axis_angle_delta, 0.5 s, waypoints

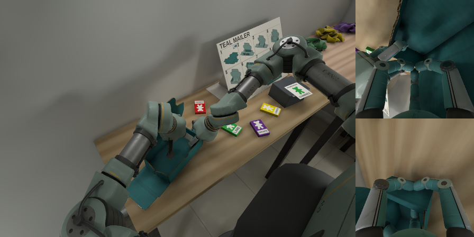R 515 -130 16, 44 4 -90, -82 43 -38, 5, tips 0 -9 130, 6 1 129, -14 9 132. L 538 -71 83, 15 -48 -86, 39 83 -40, 4, tips 0 10 133, 9 -5 132, -8 -5 132. Base. Camera 200 252 675, 49 -46 -74, -71 -70 -4

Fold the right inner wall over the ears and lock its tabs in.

right position: 0.0 -0.2 -0.2; rotation: -0.49 0.49 -0.72 0.3; gripper: 0.1; thumb: 0.0 1.3 -1.0; index: -1.8 -0.8 -1.7; middle: 1.9 -1.5 -1.7
left position: 2.0 -4.4 -2.2; rotation: -0.22 -0.88 0.43 0.3; gripper: 0.4; thumb: 0.0 0.0 0.0; index: 0.1 0.1 0.0; middle: 0.0 0.0 0.0
base: 0.0 0.0 0.0
